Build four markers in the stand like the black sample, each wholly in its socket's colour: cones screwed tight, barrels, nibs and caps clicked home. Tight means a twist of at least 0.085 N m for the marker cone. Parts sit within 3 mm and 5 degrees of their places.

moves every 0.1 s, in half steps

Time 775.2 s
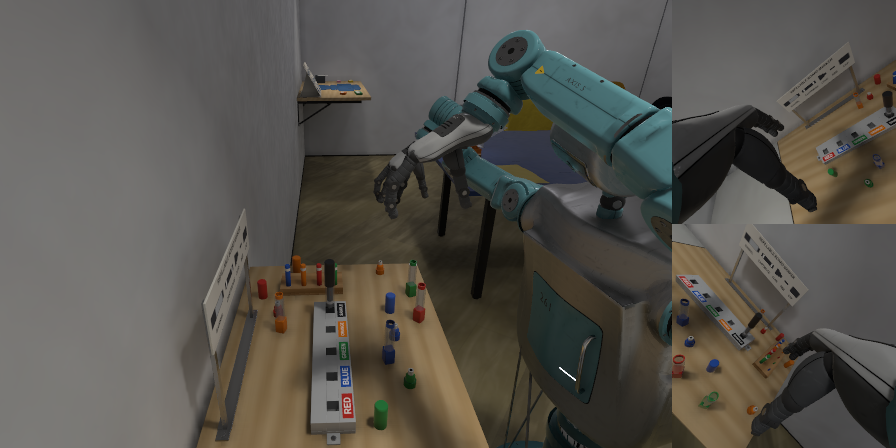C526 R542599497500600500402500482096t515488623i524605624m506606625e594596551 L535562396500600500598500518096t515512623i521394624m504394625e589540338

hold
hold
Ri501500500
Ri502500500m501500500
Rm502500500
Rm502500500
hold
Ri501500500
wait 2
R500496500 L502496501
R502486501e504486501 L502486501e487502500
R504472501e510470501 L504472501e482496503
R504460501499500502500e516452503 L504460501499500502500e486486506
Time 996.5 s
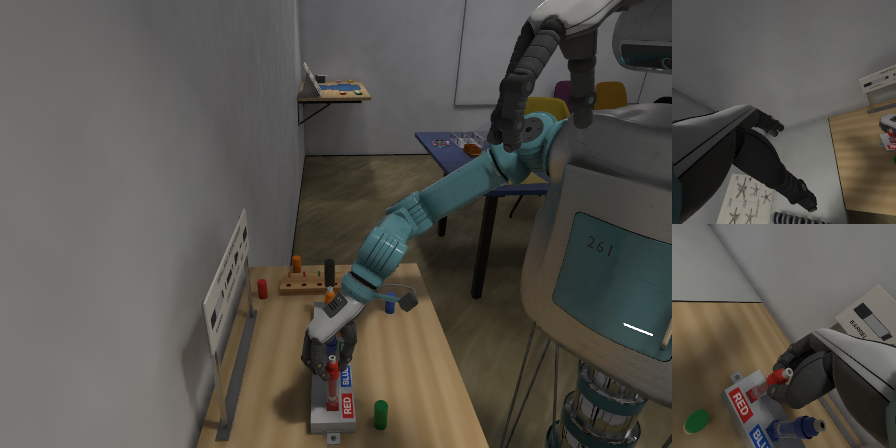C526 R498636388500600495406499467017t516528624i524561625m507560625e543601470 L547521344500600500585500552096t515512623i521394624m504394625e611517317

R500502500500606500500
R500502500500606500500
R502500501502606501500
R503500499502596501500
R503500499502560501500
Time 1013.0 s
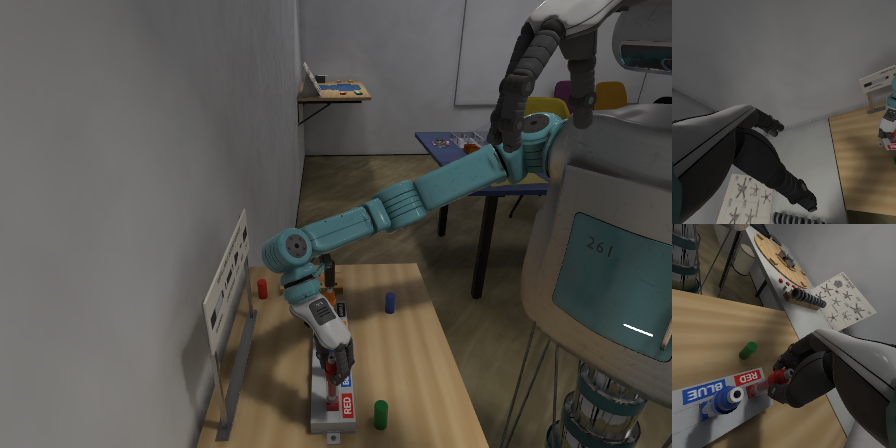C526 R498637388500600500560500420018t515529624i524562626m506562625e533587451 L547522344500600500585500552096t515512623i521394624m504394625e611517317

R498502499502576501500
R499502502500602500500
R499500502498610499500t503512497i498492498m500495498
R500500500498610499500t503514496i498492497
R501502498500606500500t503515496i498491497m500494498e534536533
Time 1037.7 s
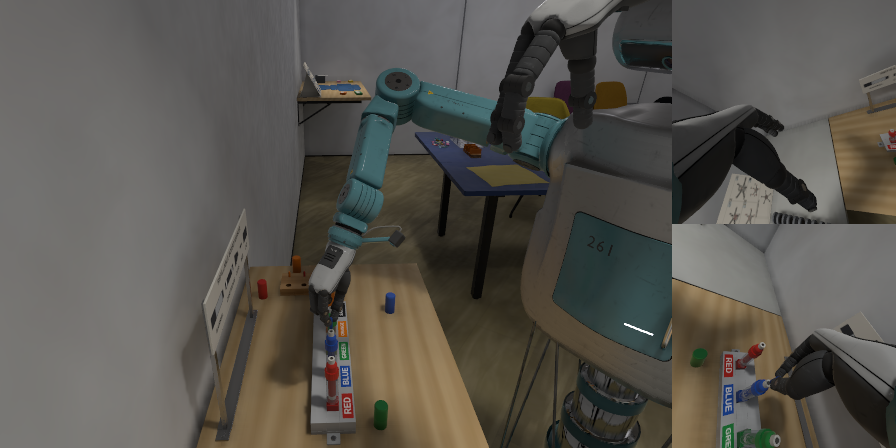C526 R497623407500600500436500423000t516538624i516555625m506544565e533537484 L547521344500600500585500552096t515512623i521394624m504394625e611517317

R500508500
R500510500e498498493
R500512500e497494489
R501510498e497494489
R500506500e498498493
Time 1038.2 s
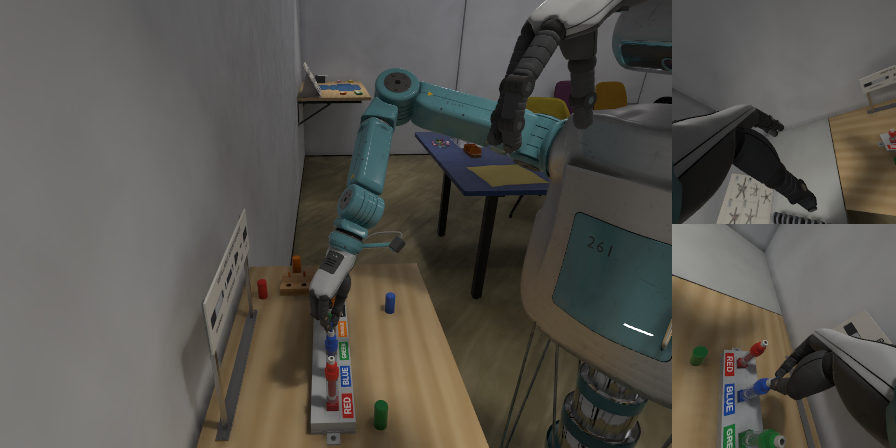C526 R497626406499600500436499423000t516538624i516555625m506544565e532537482 L547522344500600500585500552096t515512623i521394624m504394625e611517317

Re499502497
hold
hold
hold
Rt500503499i500498499
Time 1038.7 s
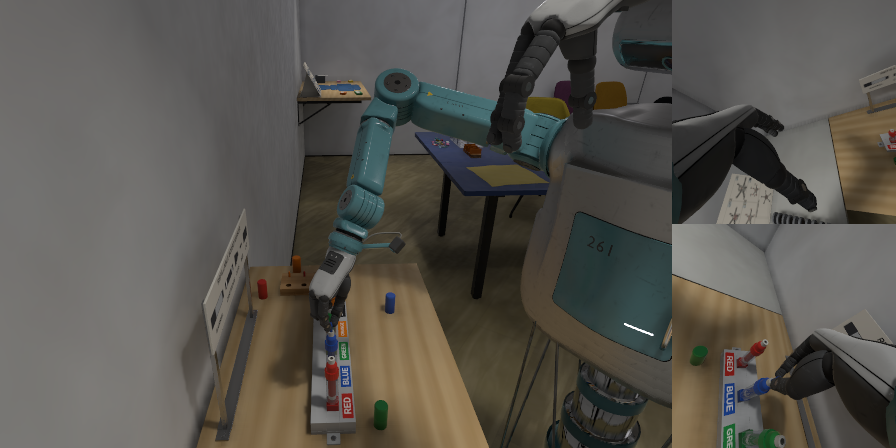C526 R497626407499600500436499423000t516538624i516555625m506544565e532537482 L547522344500600500585500552096t515512623i521394624m504394625e611517317

Rt500501500i500499500
Rt500499500i500501500
Rt500498500i500502500
Rt500497500i500502500
Rt500497500i499503500
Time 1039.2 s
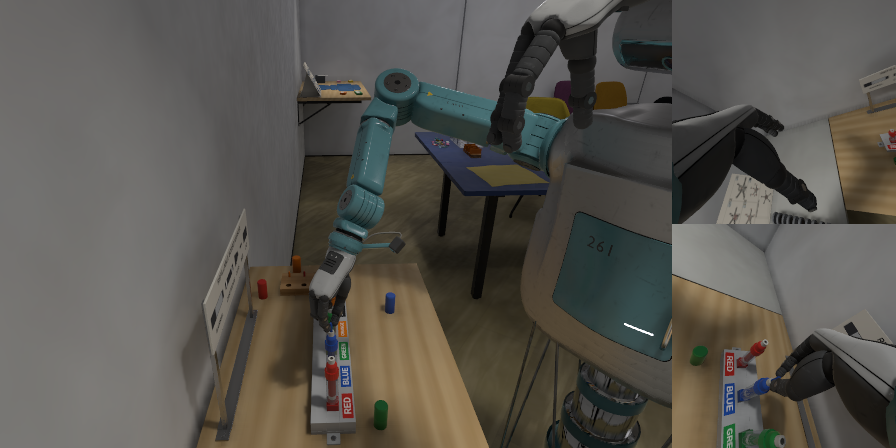C526 R497626407499600500436499423000t515536625i516558625m506544565e532537482 L547522344500600500585500552096t515512623i521394624m504394625e611517317

Rt500495500i499504500m500500501
Rm500498504
hold
Ri500502500m500498504
Rm500500502
Rm500500502
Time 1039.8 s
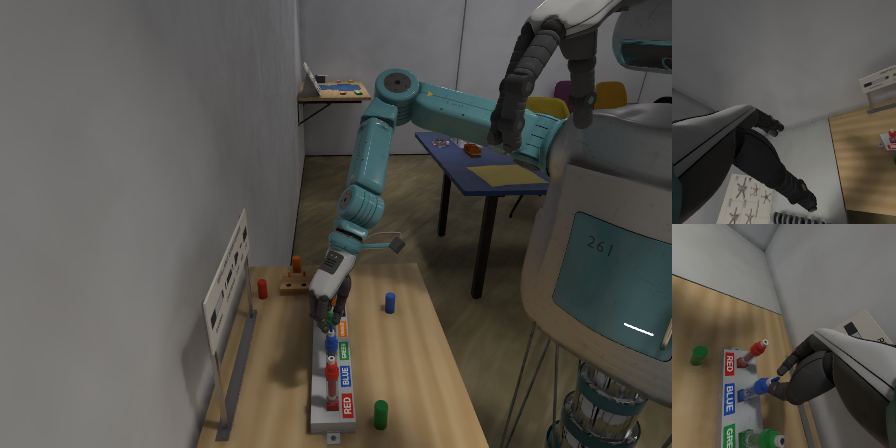C526 R497626407499600500436499423006t515532624i516562625m506542571e532537482 L547521344500600500585500552096t515512623i521394624m504394625e611517317

Rm500500502
Rm500500502
Rm500500502
R500496500m500501502
R499486497501500498500
R499480497
R497482497m500501501
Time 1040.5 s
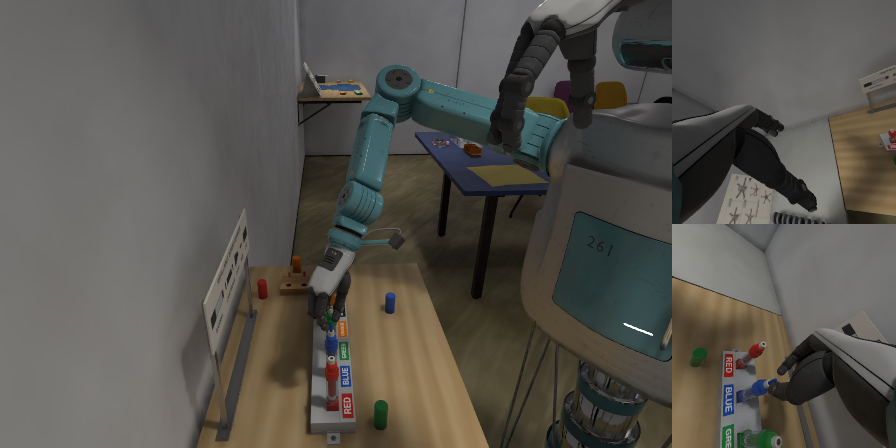C526 R497624406500600500436500423006t515532624i516562625m506543574e533534481 L547521344500600500585500552096t515512623i521394624m504394625e611517317

R494490492
R486496483
R485500481
R491504489
R499508497
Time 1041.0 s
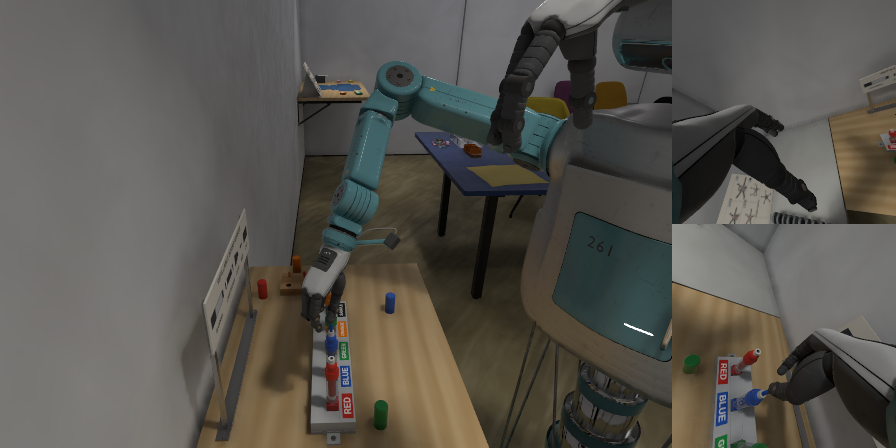C526 R495623403500600500436500423007t515532624i516562625m507544574e532533477 L547522344500600500585500552096t515512623i521394624m504394625e611517317

R501512503
R503518505
R500524506
R500526506t500497500
Rt500496501
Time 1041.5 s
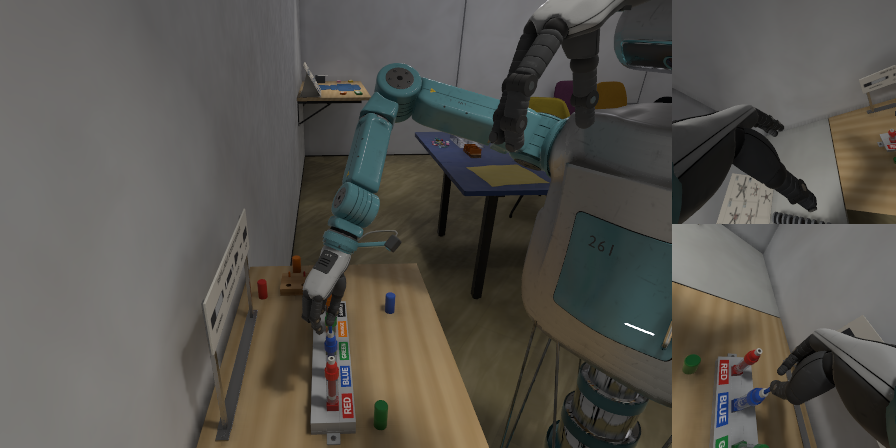C526 R495624403499600500436499423003t515535623i516562625m507544574e531534477 L548521344500600500585500552096t515512623i521394624m504394625e611517317

R500520506t500494502
R499512504t500493502
R497504503t500492503
R497496501t500492502
R504494508
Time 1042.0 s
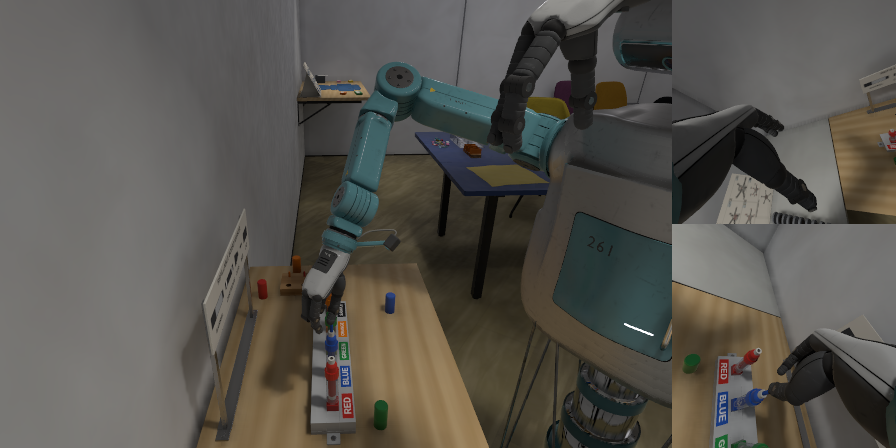C526 R495623403500600500436500423008t515530625i516562625m507544574e532533477 L547522344500600500585500552096t515512623i521394624m504394625e611517317

R516494517
R517496520t500502500
Rt500504499
R501502503
hold
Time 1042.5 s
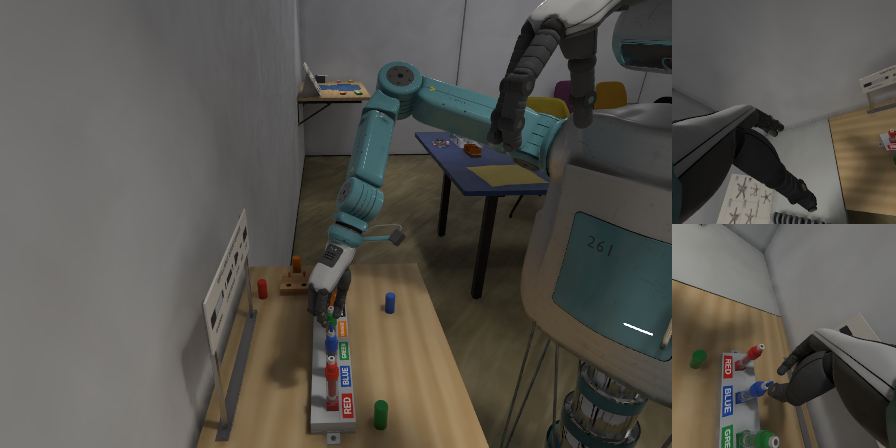C526 R497623406500600500436500423008t515531624i516562625m507544574e533533481 L547521344500600500585500552096t515512623i521394624m504394625e611517317

hold
R492486504
R482474511
R471476533500502500500
R465488558500504500500
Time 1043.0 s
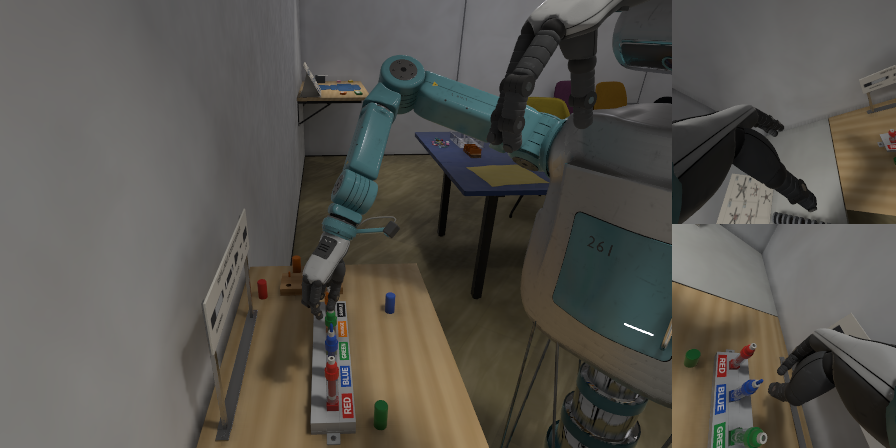C526 R494619409500600500436500423007t515531624i516562625m507544574e535530482 L547521344500600500585500552096t515512623i521394624m504394625e611517317

R464502583500506500500
R467512599e524520564
R474520605500504500500
R477524606500506500500
R481526607500506500500
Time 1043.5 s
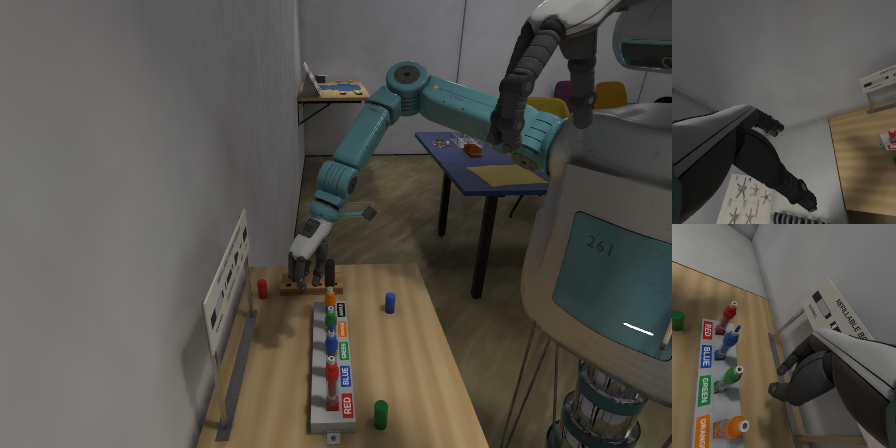C526 R486622434500600499432500427007t515531624i516562625m507544574e542536499 L547521344500600500585500552096t515512623i521394624m504394625e611517317

R484528606502504501500
R486532605502504501500
R488534605502504501500
R492536606502504501500
R493536603502506501500
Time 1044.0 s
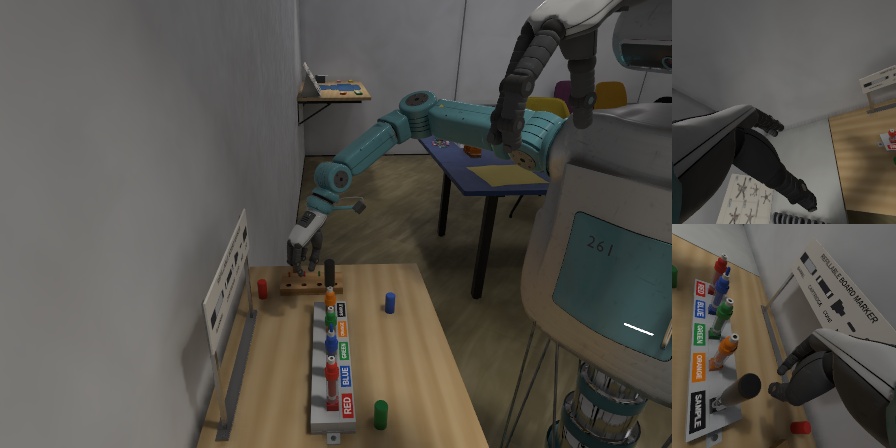C526 R482630462500600500429500430007t515531624i516562625m507544574e554555516 L547522344500600500585500552096t515512623i521394624m504394625e611517317

R498540602500506500500
R500540602500504500500
R501544603503504499500
R505546600502506501500e525538506
R511548593502506501500
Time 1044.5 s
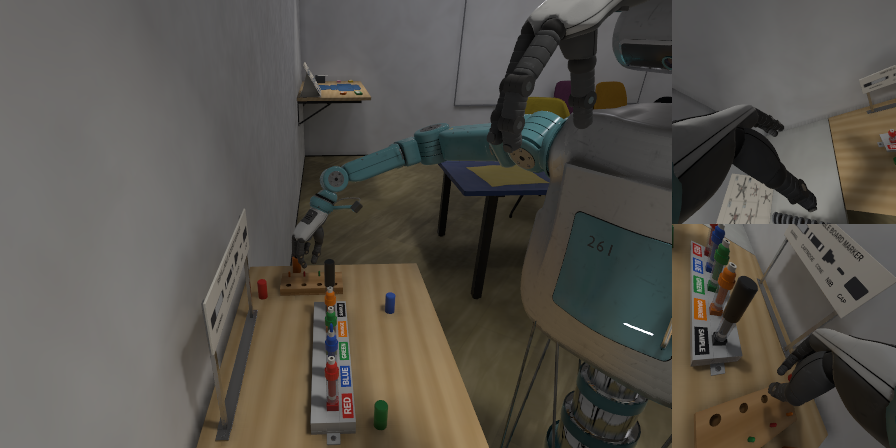C526 R483642489500600499426500433007t515531624i516562625m507544574e566573520 L547522344500600500585500552096t515512623i521394624m504394625e611517317

R520550584502504501500
R523544560502504501500
R523534534
R514518515
hold
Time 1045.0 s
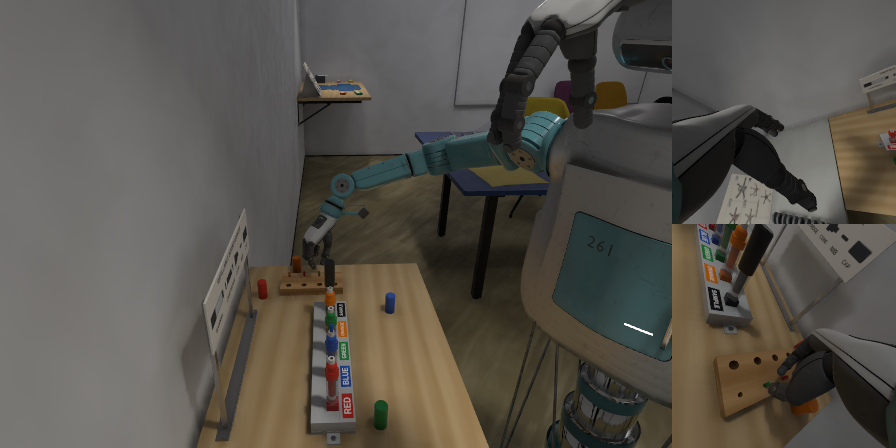C526 R488651503500600500424500435007t515531624i516562625m507544574e571580521 L547521344500600500585500552096t515512623i521394624m504394625e611517317

R500500500
hold
hold
hold
Re506524494
Re514554483
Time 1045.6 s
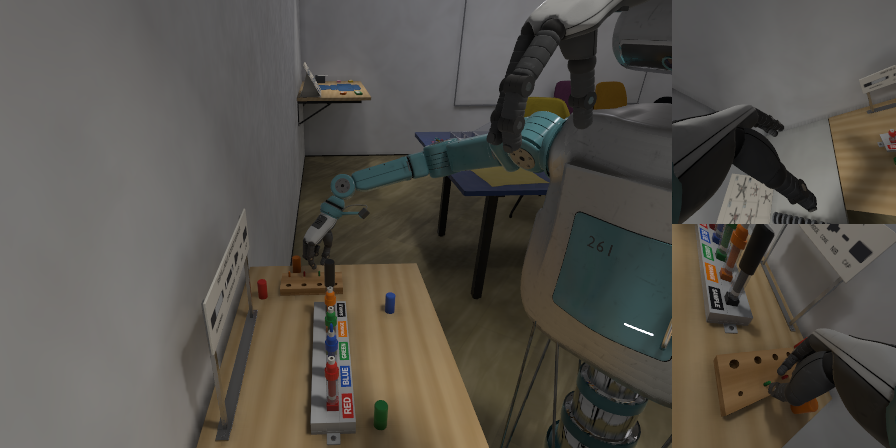C526 R488651503500600500424500435007t515531624i516562625m507544574e572582521 L547522344500600500585500552096t515512623i521394624m504394625e611517317

Re515568473
Re509570465
Re504568459
Re498564453
Re491558447
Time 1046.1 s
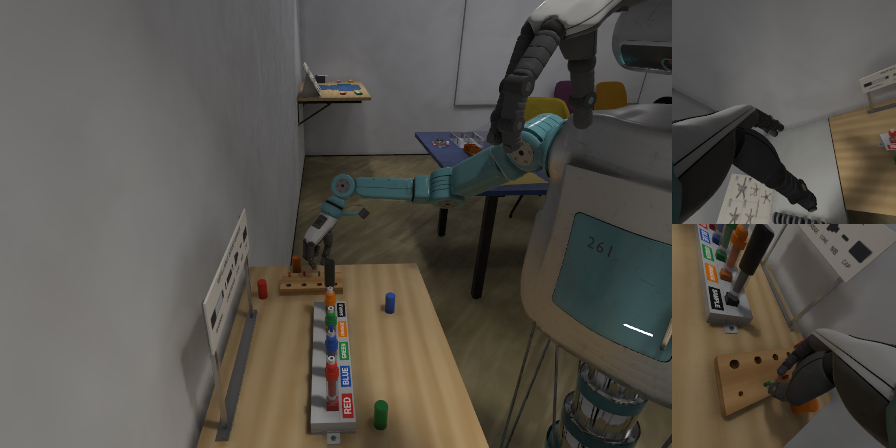C526 R488651503500600500424500435007t515531624i516562625m507544574e574600511 L547521344500600500585500552096t515512623i521394624m504394625e611517317

Re485554441
Re481546440
Re483528459
hold
hold
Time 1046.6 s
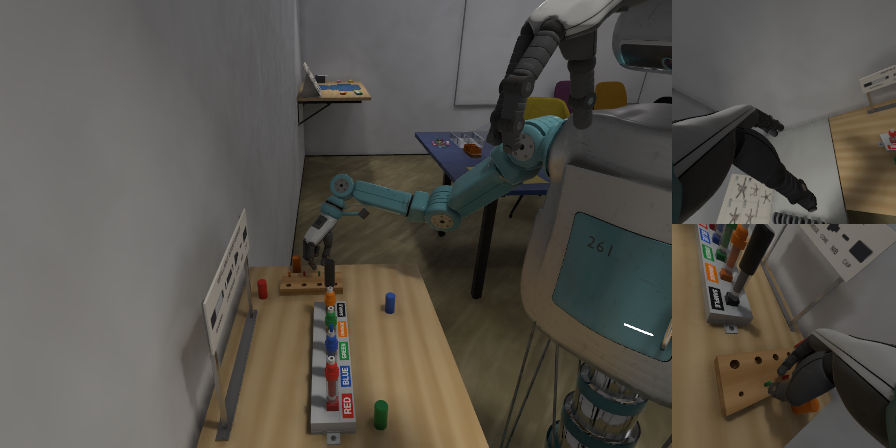C526 R488651503500600500424500435007t515531624i516562625m507544574e571609500 L547522344500600500585500552096t515512623i521394624m504394625e611517317

hold
R500514500
R501528498
R501532498
R500524500
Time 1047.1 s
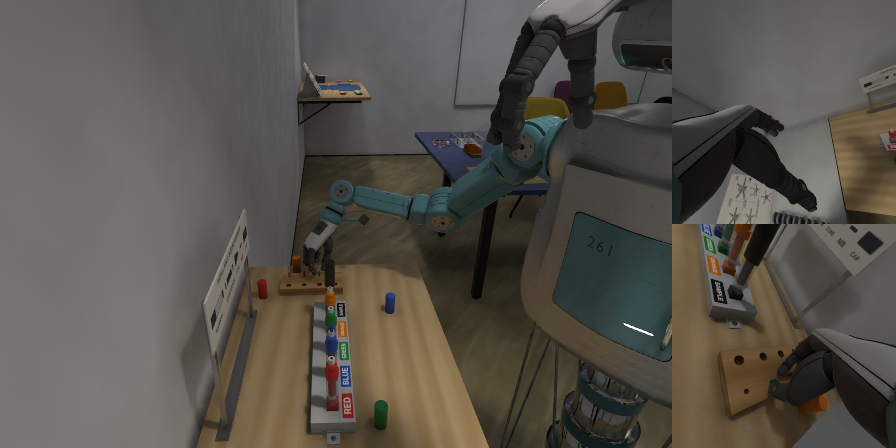C526 R488657503500600500424500435007t515531624i516562625m507544574e571610499 L547521344500600500585500552096t515512623i521394624m504394625e611517317

R500514500
hold
hold
R500500500
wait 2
Rt500504500i500497500
hold
Ri500496500
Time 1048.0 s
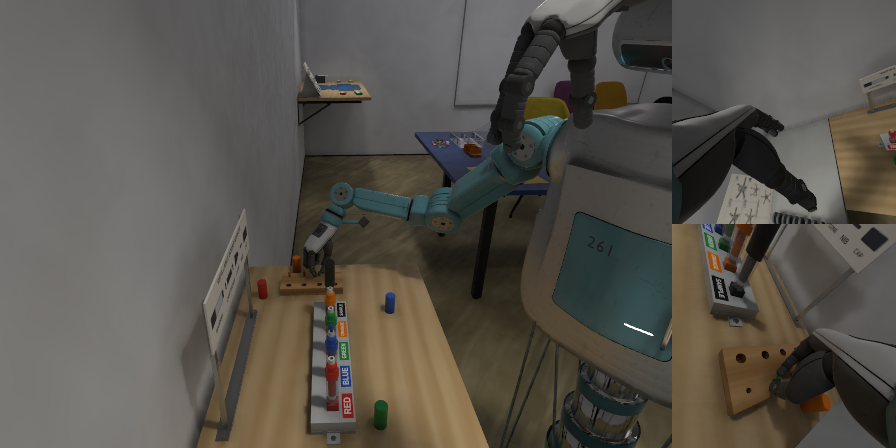C526 R488658503500600500424500435003t515534624i516560625m507544574e571610498 L547521344500600500585500552096t515512623i521394624m504394625e611517317

Rt499504500i500496500
Ri500496500
Rt500504500i501496500
Rt500504500i500496500
Rt501500500i500499500
